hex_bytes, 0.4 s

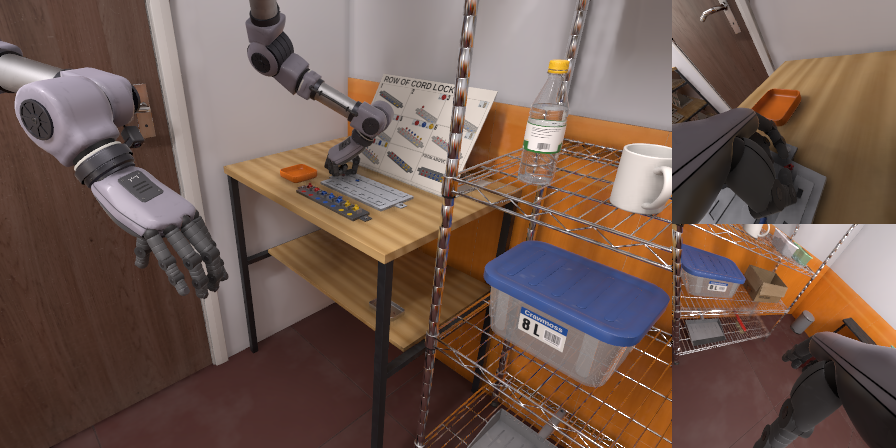R -207 303 473, 0 100 0, 94 0 -35, 96, tips 15 -12 123, 26 105 124, 5 106 125, -16 106 122, -40 102 103. L 15 461 1222, 5 97 25, 100 -5 1, 4, tips 16 -33 108, 22 -61 110, 5 -43 74, -11 -40 66, -27 -38 59. Base. Camera 1273, 0 45 89, 100 1 0

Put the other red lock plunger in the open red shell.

8008008008008008000008008008008008008008008008008008008008008008007F27FD837800800800F5C8007F47F580180D800800800800800800800800800800800800800
